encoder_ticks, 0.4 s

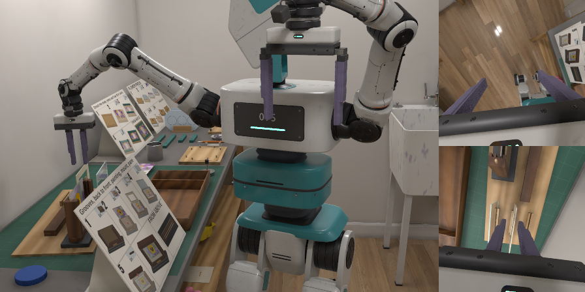R joints 146 39 95 82 35 62 49, 128 -717 176, 0 1 -100, 47 -88 0, 30. L joints 150 17 -134 58 -34 108 -153, 465 203 479, 0 0 -100, 0 -100 0, 128. Torso joints 349. Base. Camera 1379 509 704, -85 -45 -28, -46 89 -4
3710,2491,3134,2979,2448,2755,2602,30,3760,2244,526,2705,1659,3278,303,128,349,0,0,2048

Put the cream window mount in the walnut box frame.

3719,2579,3109,2911,2453,2744,2570,30,3760,2244,526,2705,1659,3279,303,128,350,0,0,2048
